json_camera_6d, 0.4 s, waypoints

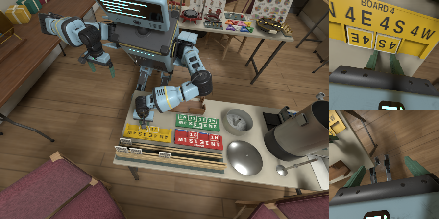R -342 -208 829, -6 56 83, -95 -29 12, 110. L -124 85 922, -6 52 85, -99 -13 2, 34. Base. Camera 833, 6 -56 -83
{"right": {"position": [-0.342, -0.208, 0.829], "rotation": [-0.303, 0.778, -0.551, -0.951, -0.286, 0.120], "gripper": 0.110}, "left": {"position": [-0.124, 0.085, 0.922], "rotation": [-0.122, 0.844, -0.522, -0.991, -0.134, 0.015], "gripper": 0.034}, "base": [0.000, 0.000, 0.000]}

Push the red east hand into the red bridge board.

{"right": {"position": [-0.342, -0.208, 0.829], "rotation": [-0.303, 0.778, -0.551, -0.951, -0.286, 0.120], "gripper": 0.110}, "left": {"position": [-0.122, 0.071, 0.870], "rotation": [-0.106, 0.706, -0.700, -0.991, -0.134, 0.014], "gripper": 0.062}, "base": [0.000, 0.000, 0.000]}
